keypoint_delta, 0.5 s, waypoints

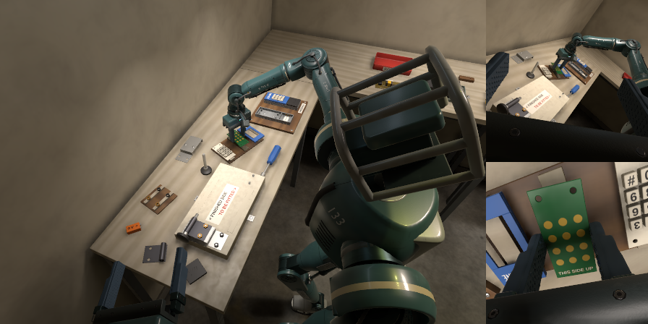R -35 847 924, 0 100 0, -79 0 -62, 45. L -162 469 204, -2 7 100, 94 -33 4, 110. Base. Camera 894, -1 74 68, 100 1 0

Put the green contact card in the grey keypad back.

R527475534510501459491500540 L500500500 B500500500
